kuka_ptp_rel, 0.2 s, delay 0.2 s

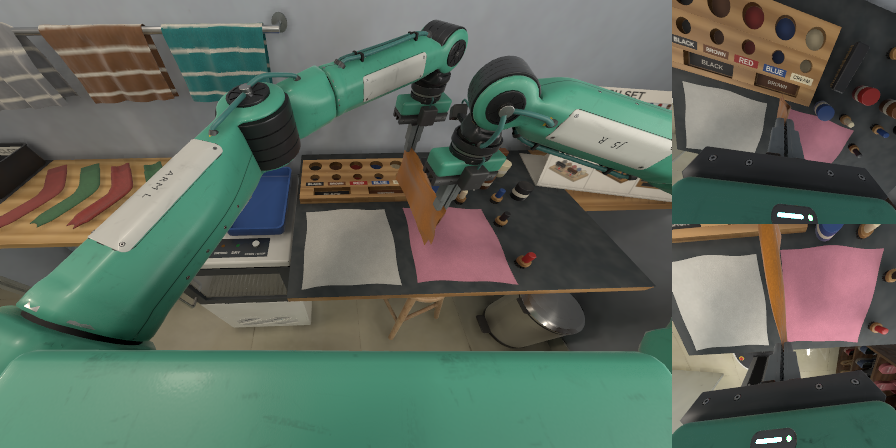R joints 94 53 -78 126 -79 101 -115, 448 -217 1050, 0 0 -100, 15 -99 0, 2. L joints 97 -17 -85 41 92 -97 68, 653 -194 1050, 0 0 -100, 15 -99 0, 2. Torso joints 604. Base. Head 0 52. Camera 131 -2 1388, 61 0 -79, 0 -100 0

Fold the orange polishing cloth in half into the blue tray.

R: PTP_REL {A1 -0.11, A2 0.16, A3 0.05, A4 -0.02, A5 -0.04, A6 -0.07, A7 -0.59}
R: GRIP(0.0)
L: PTP_REL {A1 0.01, A2 -0.23, A3 -0.03, A4 -0.32, A5 -0.02, A6 -0.02, A7 -0.10}
L: GRIP(0.0)
SET_base({forward 1.0, left 47.7, turn_left 0.69})
